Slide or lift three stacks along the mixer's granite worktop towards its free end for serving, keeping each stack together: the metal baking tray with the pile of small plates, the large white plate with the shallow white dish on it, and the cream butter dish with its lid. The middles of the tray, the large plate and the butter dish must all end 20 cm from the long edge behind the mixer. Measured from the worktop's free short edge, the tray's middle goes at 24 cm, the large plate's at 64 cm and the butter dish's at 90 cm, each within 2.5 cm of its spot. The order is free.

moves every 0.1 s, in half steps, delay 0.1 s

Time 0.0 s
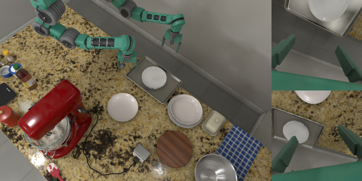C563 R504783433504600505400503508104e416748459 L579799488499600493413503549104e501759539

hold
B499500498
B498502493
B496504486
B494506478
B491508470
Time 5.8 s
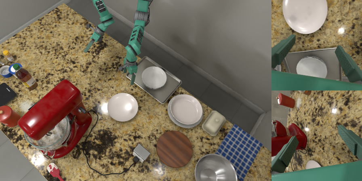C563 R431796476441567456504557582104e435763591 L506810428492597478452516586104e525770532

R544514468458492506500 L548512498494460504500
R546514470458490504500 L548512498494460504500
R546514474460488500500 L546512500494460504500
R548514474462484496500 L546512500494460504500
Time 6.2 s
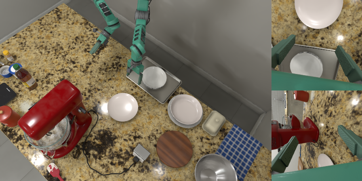C563 R440798470441550436497578563104e435767594 L516812427496596472430517569104e526772536

R550514476462482494500 L548510498492460504500
R552514478464480490500 L548514500494460504500
R552514480466480486500 L548512500494460504500
R552514480468478482500 L548512500494460504500
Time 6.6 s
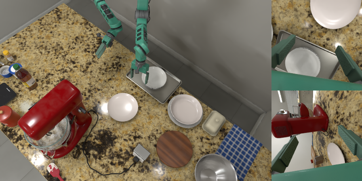C563 R450801465452534419496591541104e434770597 L525815427501595468413517546104e526773540

R552514482472476480500 L548512498494460502500
R552514486476474476500 L548512500494460502500
R552514488478474474500 L548512500494460504500
R552518490482474472500 L548512500494460504500
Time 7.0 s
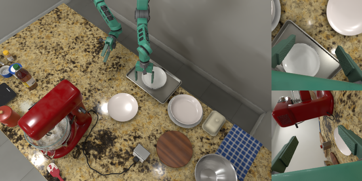C563 R461804462470524407504597523104e432773600 L535817427508593465403516520104e526774542

R554518490486474470500 L550514500494460504500
R552516494490474470500 L550512500494460504500
R552516498492472468500 L554512502494460504500
R552518500498472468500 L554514502494460504500
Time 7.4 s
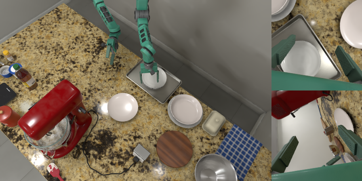C563 R471807460491519402521596517104e431775602 L545819427515592464401513492104e526774543

R552518500502474468500 L554516502494460504500
R552516502506474468500 L556514502494458504500
R552518504508476468500 L558514502494460504500
R550518506512476468500 L560516504494460504500
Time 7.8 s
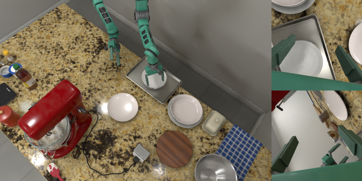C563 R482811461514520403538589524104e430776603 L556822428522591465407509464104e525775542

R550520510516478470500 L562516504494460504500
R546518512518480472500 L560514502494462502500
R542516512518482476500 L556514504496466502500
R538514510518484478500 L550514504496470502500
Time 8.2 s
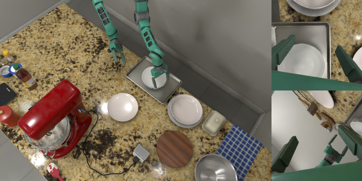C563 R491815462532525409551577539104e431773602 L568826428528591468420505440104e526776540

R532512510518486482500 L546510502496474502500
R530512512520488484500 L540512502496478502500
R528510512520490486500 L534508502496482502500
R526510512518492488500 L524506502498488502500
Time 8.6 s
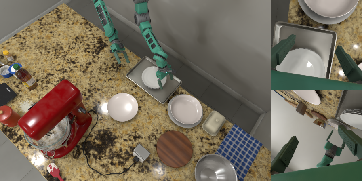C563 R498817465543532416555564553104e434757596 L577828429532590471431501427104e527776537

R524510512518494490500e514446470 L516504500500492500500e502502496
R524510514518492490500e510468480 L510504500500494500500e502502496
R526510514520492490500e506484488 L508502502e500500498
R524514516522494492500e504492492 Le500500500
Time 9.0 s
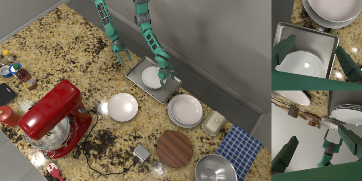C563 R503819467550538422557553563104e437745590 L580829429533590473436500423104e527776536

R524510514522496492500e504496494 L502500500
R524512514522496492500e504496494
R526514520528496492500e506496492
R532516526534498494500e508494490
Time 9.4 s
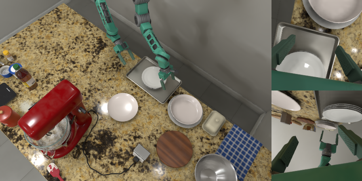C563 R507821470555547430557540572104e437744589 L580829429533590473436500423104e527777535

R536518530538500496500e510492488
R536520532540502500500e512492486
R534520536542506504500e516492486
R530518536542508508500e518490484
